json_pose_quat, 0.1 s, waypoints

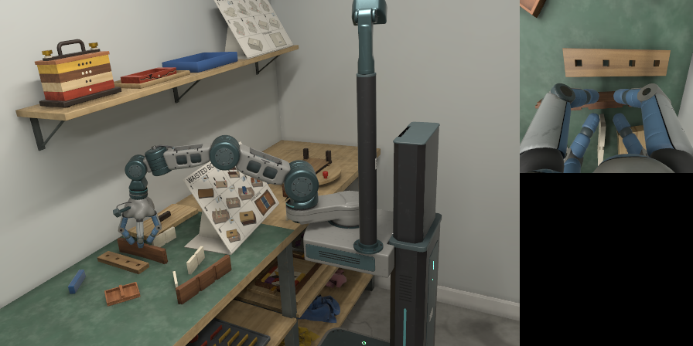R 663 401 69, 11 8 -99, 69 -72 2, 39, tips 0 -29 157, 29 0 158, 0 29 157, -29 0 158. Base. Camera -485 1410 817, 50 -79 -35, -86 -51 -9
{"arm": {"position": [0.663, 0.401, 0.069], "rotation": [0.014, -0.925, -0.374, -0.067], "gripper": 0.039, "thumb": [0.000, -0.029, 0.157], "index": [0.029, 0.000, 0.158], "middle": [0.000, 0.029, 0.157], "ring": [-0.029, 0.000, 0.158]}, "base": [0.000, 0.000, 0.000]}

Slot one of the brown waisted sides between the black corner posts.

{"arm": {"position": [0.664, 0.402, 0.048], "rotation": [0.012, -0.925, -0.375, -0.068], "gripper": 0.032, "thumb": [0.000, -0.024, 0.157], "index": [0.024, 0.000, 0.158], "middle": [0.000, 0.024, 0.157], "ring": [-0.024, 0.000, 0.158]}}
